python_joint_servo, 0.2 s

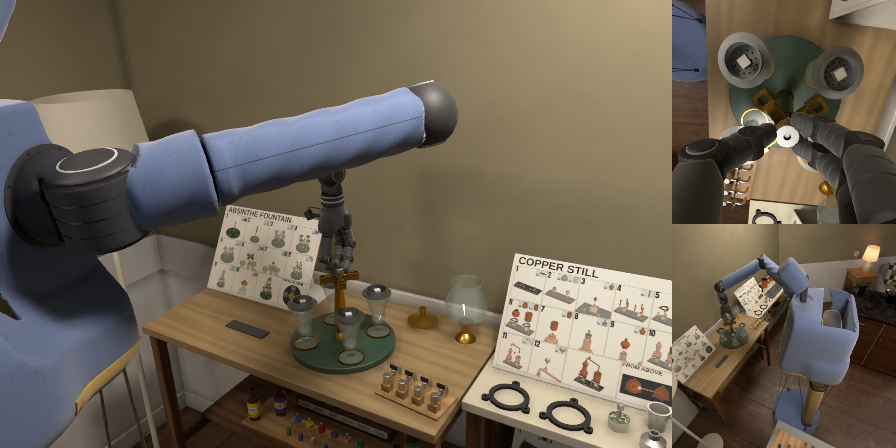R joints 100 48 -111 103 -76 3 153, 755 -326 244, 0 0 -100, 99 -14 0, 14, tips 0 -19 176, 15 17 178, -15 20 178. Torso joints 906. Base. Camera -540 -864 891, 87 36 -35, 36 -93 -6
arm.servo_j([1.752, 0.833, -1.938, 1.802, -1.319, 0.057, 2.670])
arm.gripper.move(0.014)
arm.move_thumb(0.000, -0.019, 0.176)
arm.move_index(0.015, 0.017, 0.178)
arm.move_middle(-0.015, 0.020, 0.178)
torso.move(0.906)
base.move(0.000, 0.000, 0.000)

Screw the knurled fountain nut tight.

arm.servo_j([1.763, 0.836, -1.948, 1.804, -1.316, 0.065, 2.695])
arm.gripper.move(0.000)
arm.move_thumb(0.000, -0.001, 0.168)
arm.move_index(0.015, 0.006, 0.172)
arm.move_middle(-0.015, 0.002, 0.172)
torso.move(0.904)
